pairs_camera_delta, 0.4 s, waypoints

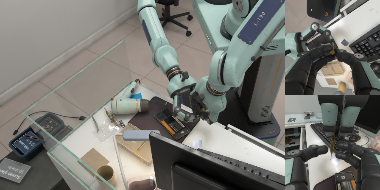R 205 79 976, 43 82 -38, -90 37 -22, 20, tips 0 -23 158, 15 19 159, -15 19 160. L 199 56 929, -5 44 90, 42 82 -38, 0, tips 0 11 176, 15 -8 172, -15 -4 174. Camera 886, -11 -70 -71

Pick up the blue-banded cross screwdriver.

R: position x=-4 y=-7 z=+4 grip=+1 thumb thumb_x=+0 thumb_y=+1 thumb_z=+0 index index_x=+0 index_y=+1 index_z=+0 middle middle_x=+0 middle_y=+1 middle_z=+0 | L: position x=+0 y=+0 z=+0 thumb thumb_x=+0 thumb_y=-18 thumb_z=-9 index index_x=+0 index_y=+17 index_z=-9 middle middle_x=+0 middle_y=+0 middle_z=+1
